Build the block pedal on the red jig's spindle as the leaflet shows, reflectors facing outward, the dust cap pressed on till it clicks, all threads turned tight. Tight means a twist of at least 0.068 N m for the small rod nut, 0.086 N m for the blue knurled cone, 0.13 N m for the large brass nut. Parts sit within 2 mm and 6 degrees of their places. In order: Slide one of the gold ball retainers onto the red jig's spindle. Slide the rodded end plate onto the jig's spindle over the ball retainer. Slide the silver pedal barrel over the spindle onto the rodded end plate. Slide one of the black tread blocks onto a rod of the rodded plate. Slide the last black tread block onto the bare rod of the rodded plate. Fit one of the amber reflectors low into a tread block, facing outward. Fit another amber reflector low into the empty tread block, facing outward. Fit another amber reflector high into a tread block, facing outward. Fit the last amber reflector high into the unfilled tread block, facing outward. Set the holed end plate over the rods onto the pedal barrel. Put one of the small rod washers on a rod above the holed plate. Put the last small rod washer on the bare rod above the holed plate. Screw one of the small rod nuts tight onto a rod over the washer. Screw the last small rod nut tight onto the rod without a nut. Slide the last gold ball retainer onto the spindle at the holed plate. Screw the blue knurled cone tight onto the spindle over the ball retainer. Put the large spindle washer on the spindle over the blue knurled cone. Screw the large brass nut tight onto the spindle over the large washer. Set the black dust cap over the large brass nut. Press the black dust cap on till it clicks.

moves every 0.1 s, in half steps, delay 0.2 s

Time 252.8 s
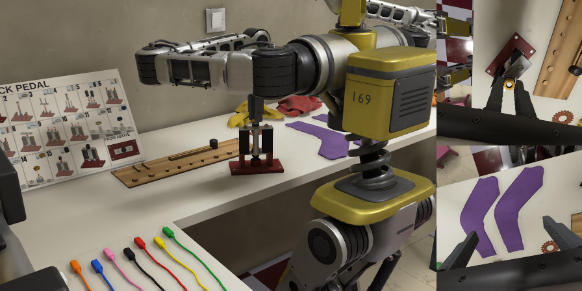C521 R596575595500600500418500443110e666540591 L524593547500600500467500594018e463546509

L501500502502614499500
L501500502499614498500
L501500502499614498500
L501500502502614499500
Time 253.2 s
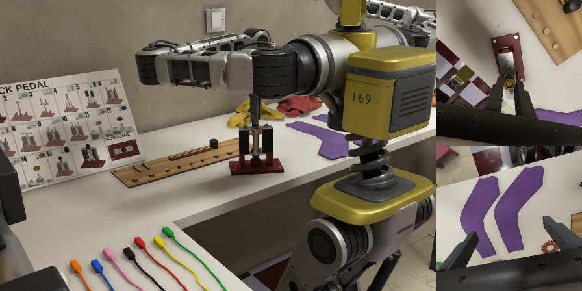C521 R596575595500600500418500443110e666540591 L524594547500600500552500586018e463547509

L501500502502614499500
L500500500502616499500e499498498
L500500500502616499500
L500500500499614498500
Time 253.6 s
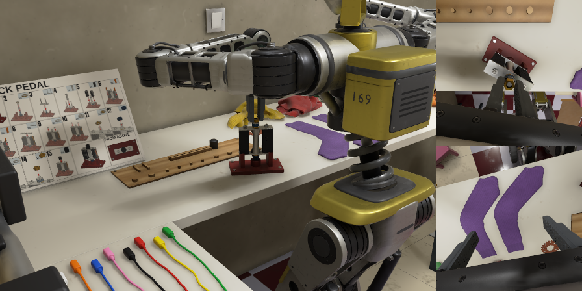C521 R596575595500600500418500443110e666540591 L524594547500600500599500515018e463547509

L500500500499610498500
L500500500500590500500
L500500500500566500500
L500500500500536500500
